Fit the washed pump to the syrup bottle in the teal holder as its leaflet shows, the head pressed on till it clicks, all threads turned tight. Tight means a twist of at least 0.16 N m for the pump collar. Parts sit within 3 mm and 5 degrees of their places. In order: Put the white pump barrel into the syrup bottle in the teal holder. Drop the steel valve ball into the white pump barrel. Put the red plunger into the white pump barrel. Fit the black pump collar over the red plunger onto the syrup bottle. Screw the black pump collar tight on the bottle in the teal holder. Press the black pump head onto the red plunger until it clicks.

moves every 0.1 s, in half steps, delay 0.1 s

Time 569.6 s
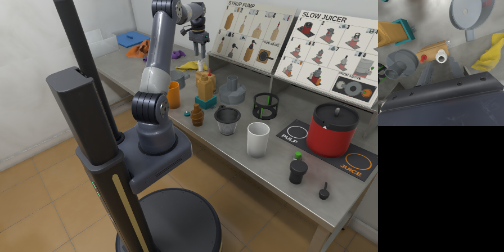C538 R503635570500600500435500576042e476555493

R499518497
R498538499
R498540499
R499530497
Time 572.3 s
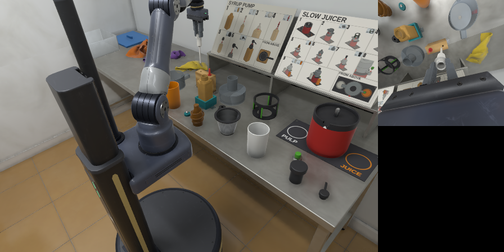C538 R503605566500600500435500576024e474550487

R507476396
R508492394
R508498394
R508502400
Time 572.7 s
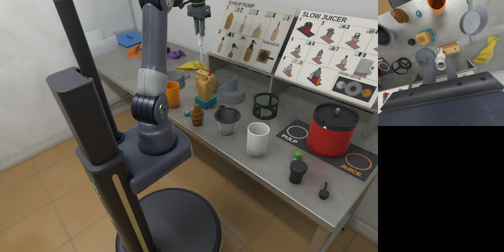C538 R505599546500600500435500576024e470539469

R507502413
R505502436
R504500455
R502500473
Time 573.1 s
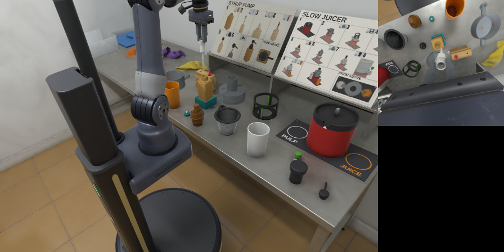C538 R507600527500600500435500576024e465534454

R501498487
hold
hold
hold
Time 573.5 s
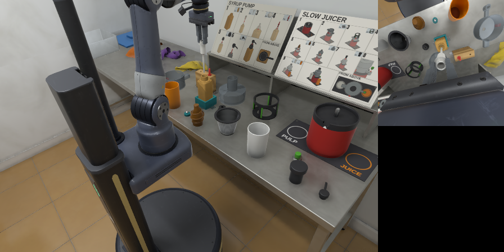C538 R507600524500600500435500576024e464534452

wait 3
R500500500
hold
hold
R501500498
hold
R501504498
R501522498
R499546497
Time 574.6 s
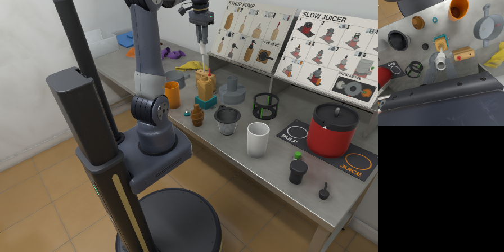C538 R507600524500600500435500576024e464534452

R499574497
R499592497
R499588497
R499574497
